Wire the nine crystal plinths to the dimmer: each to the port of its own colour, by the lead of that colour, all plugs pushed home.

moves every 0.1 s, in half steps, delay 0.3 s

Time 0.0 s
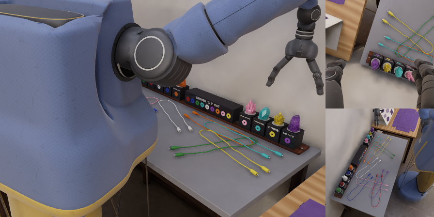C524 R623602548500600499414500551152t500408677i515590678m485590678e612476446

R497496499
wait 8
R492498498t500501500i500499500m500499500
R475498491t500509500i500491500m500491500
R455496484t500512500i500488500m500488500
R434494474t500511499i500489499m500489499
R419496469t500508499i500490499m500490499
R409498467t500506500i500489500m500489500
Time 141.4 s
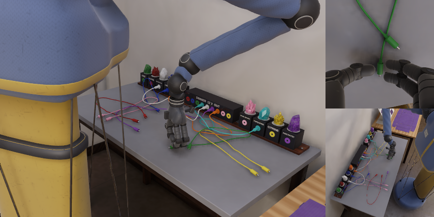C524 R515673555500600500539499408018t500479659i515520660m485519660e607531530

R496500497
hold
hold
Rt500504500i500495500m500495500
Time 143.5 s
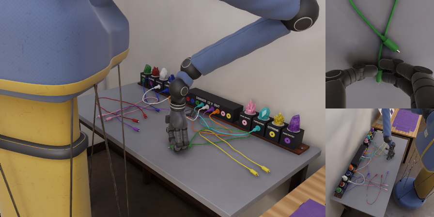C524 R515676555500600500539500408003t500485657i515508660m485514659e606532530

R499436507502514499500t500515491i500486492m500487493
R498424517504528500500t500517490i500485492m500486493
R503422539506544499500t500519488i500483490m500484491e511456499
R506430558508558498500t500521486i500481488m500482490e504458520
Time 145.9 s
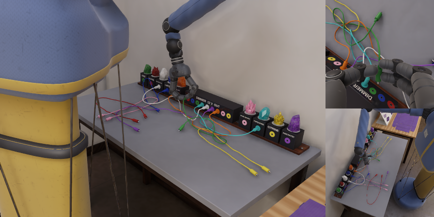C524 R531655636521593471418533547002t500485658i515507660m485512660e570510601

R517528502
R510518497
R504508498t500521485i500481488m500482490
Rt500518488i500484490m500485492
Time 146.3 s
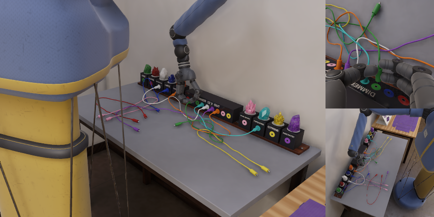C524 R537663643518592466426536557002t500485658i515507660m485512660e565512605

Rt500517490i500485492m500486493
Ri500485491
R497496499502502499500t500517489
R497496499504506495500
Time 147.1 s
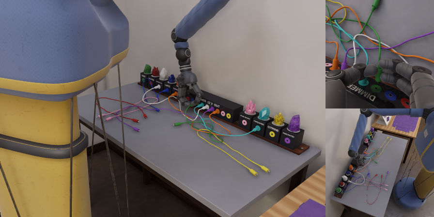C524 R538666643519593467428536559002t500485659i515507661m485512660e566514604

hold
R497496499
hold
hold
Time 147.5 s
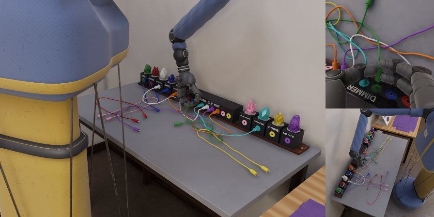C524 R538667643523593471433537564002t500485659i515507661m485512660e566514604

R502496504
R508496507
R513496511
R514498513
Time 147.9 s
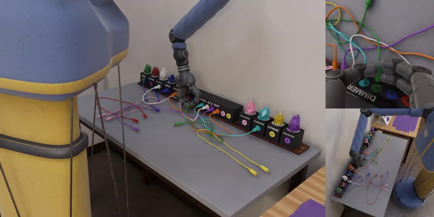C524 R538667643523593471433537564002t500485659i515507661m485512660e566514604

R515498515
R518496517t500519488i500484490m500485492
R515496515t500521486i500482488m500483490
Rt500523484i500480486m500482489
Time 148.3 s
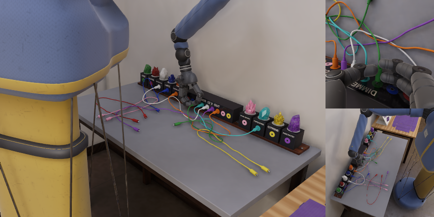C524 R540667645522593471433537564002t500485659i515507661m485512660e566514604

Rt500524483i500479486m500481488
hold
R509496509
hold
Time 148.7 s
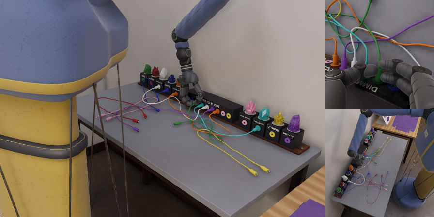C524 R542666646523593471433537564002t500485659i515507661m485512660e565514604

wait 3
R505496504
R501496502t500523483
Rt500517488i500487490m500487492
Rt500504496i500501496m500498497
R501496502t500495500i500511499m500506500
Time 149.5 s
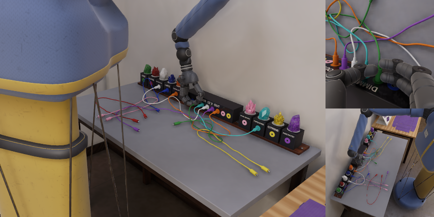C524 R542666646523593471433536564002t500485659i515507661m485512660e565514604

Rt500493500i500512499m500507500
Rt500493501i500510501m500507501
Rt500497500i500504500m500504500
Ri500501500m500501500
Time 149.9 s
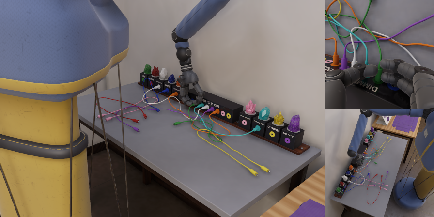C524 R542666646523593471433536564005t500485658i515511660m485514659e566514604

R495494498
R484482495
R473470492500496500500
R465464489503476501500
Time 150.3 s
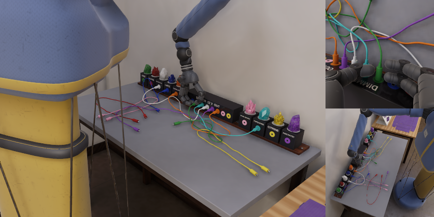C524 R542666647523593471433536564019t500479658i515520660m485520660e566514604

R460466490504452503500
R463472490504436503500e498464508
R468478492502428504500e498460508
R471482493501424506500e519488485
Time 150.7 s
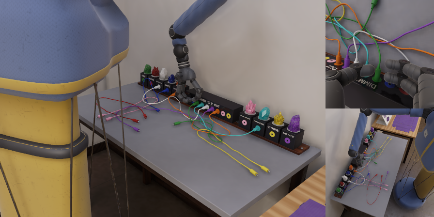C524 R536660645526594476424535555019t500479658i515520660m485520660e567508604

R474486494501424506500e532502471
R477490494501424506500e541510462
R477490494501424506500e545520453
R477490494499422507500e551526443
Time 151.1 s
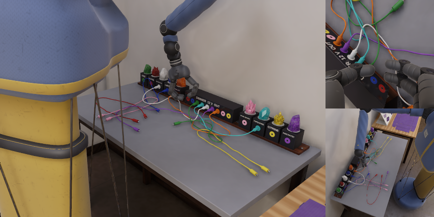C524 R530656644531595493405531507019t500479658i515520660m485520660e570503602

R479490495498422505500e548512447
R478494496498424505500e539494458
R478494498498422505500e533482464
R479494500496422505500e526478472
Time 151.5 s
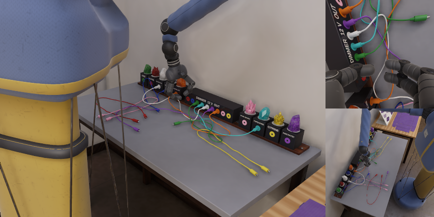C524 R525655644526596508413527458019t500479658i515520660m485520660e577506595

R479494500496424505500e524480473
R478496498496424505500e522478477
R479496500495424503500
R479498500494422501500e515508478
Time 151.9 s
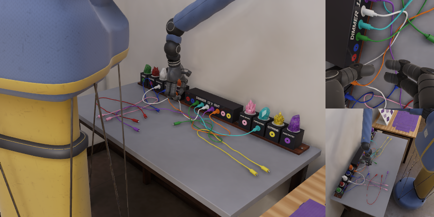C524 R521654644515597518451523416019t500479658i515520660m485520660e583503589

R479498500494422501500e526538461
R482498501493424499500e516530475
R480500502493424499500e502520495
R474500503495422498500e492516507
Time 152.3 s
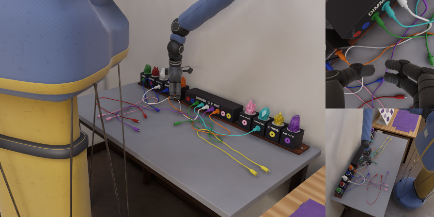C524 R516654644502598518506518402019t500479658i515520660m485520660e586500585

R476500502495422496500e485500519
R476500502495424496500
R473502501495424496500e479508525
R473502501496424493500e478512526
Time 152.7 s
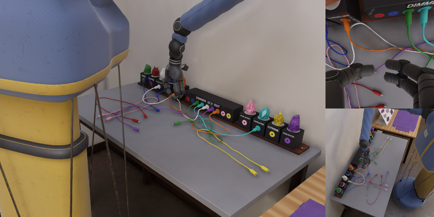C524 R511655644494599511561513422019t500479658i515520660m485520660e587505583

R475504500498424492500e466502539
R471504502499422494500e472514529
R469508501499422494500e469516531
R470512500501426493500
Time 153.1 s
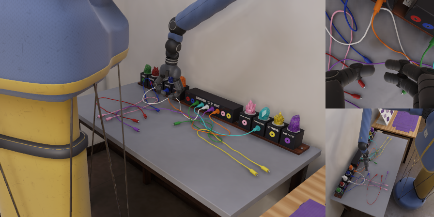C524 R506656645493600504595508468019t500479658i515520660m485520660e582505590

R467516502501428493500
R469526501501444493500
R473536501502464495500
R484538500502484499500
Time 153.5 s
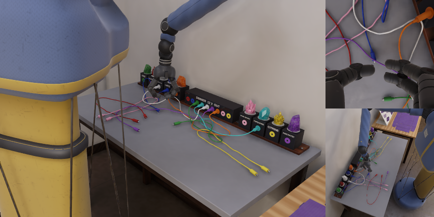C524 R500659645497600500594502533019t500479658i515520660m485520660e571505601

R495530498
R500514496500500500500
R499502498
hold
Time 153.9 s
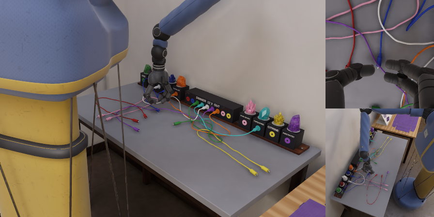C524 R495665646500600500584500554019t500479658i515520660m485520660e566508605

hold
R490504510500506500500
R484512517500510500500
R484520517500510500500
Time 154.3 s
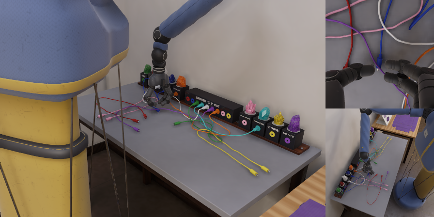C524 R496668645500600500584500554019t500479658i515520660m485520660e566510605

R488526516502508499500
R492524507
R496518502
R501508490
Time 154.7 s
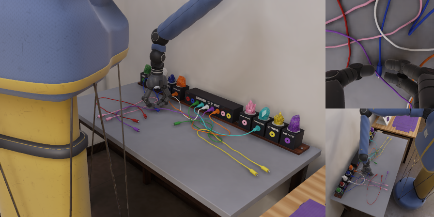C524 R493672649500600500587500549019t500479658i515520660m485520660e563513607

R506500481500500500500t500501500
R509498479
R509498479
R504498486
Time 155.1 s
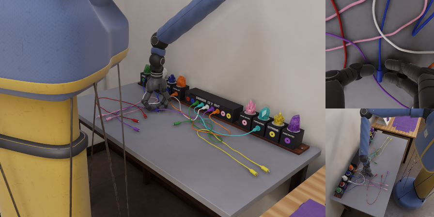C524 R494675648500600500588500548018t500479658i515520660m485520660e562516606

R498498496
R491498512t500500501
R485498522
R488498516
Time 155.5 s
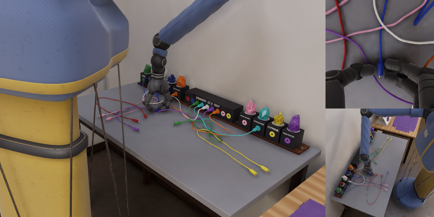C524 R495675645500600500588500548018t500480658i515520660m485520660e564516605

hold
hold
hold
Rt500499500
